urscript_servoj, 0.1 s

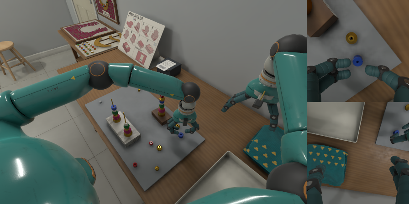R joints 117 71 -66 68 97 -107 -65, 595 -343 224, 0 1 -100, 0 100 1, 126, tips 0 -75 146, 12 74 147, -12 74 147. L joints 131 8 -102 49 -62 76 3, 532 -150 44, 0 1 -100, 50 -87 -1, 24, tips 0 21 129, 12 -20 131, -12 -20 131. Torso joints 386. Base. Camera 135 -301 642, 56 43 -71, 59 -80 -2
servoj([2.0400, 1.2465, -1.1591, 1.1819, 1.6946, -1.8727, -1.1353]) # right
rq_move(0) # right
set_thumb([0.000, -0.075, 0.146]) # right
set_index([0.012, 0.074, 0.147]) # right
set_middle([-0.012, 0.074, 0.147]) # right
servoj([2.2830, 0.1338, -1.7820, 0.8468, -1.0828, 1.3283, 0.0481]) # left
rq_move(206) # left
set_thumb([0.000, 0.021, 0.129]) # left
set_index([0.012, -0.020, 0.131]) # left
set_middle([-0.012, -0.020, 0.131]) # left
set_torso([0.386])
set_base([0.000, 0.000, 0.0000])

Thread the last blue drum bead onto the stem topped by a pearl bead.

servoj([2.2397, 0.1119, -1.7985, 0.8308, -1.1053, 1.2924, 0.0467]) # left
rq_move(217) # left
set_thumb([0.000, 0.016, 0.129]) # left
set_index([0.012, -0.016, 0.131]) # left
set_middle([-0.012, -0.016, 0.131]) # left
